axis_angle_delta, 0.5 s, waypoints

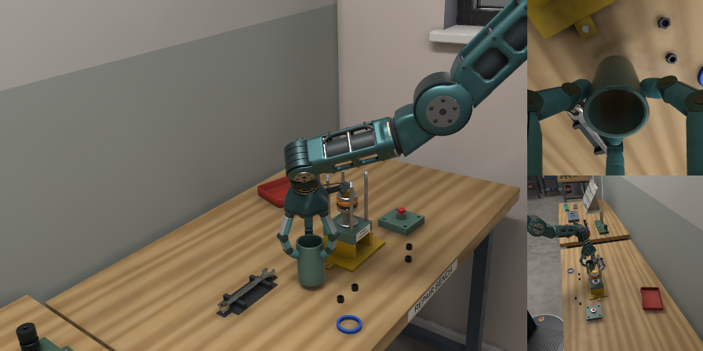R 397 355 95, 0 0 -100, -91 42 0, 52, tips 0 -35 152, 31 18 152, -28 16 152. Base. Camera -562 748 729, 87 -28 -41, -33 -94 -7

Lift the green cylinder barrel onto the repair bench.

position: 0.0 0.0 -1.3; rotation: 0.65 -0.58 -0.50 0.3; gripper: 3.7; thumb: 0.0 2.2 -0.8; index: -2.9 -1.4 -1.2; middle: 2.6 -1.5 -1.3
base: 0.0 0.0 0.0
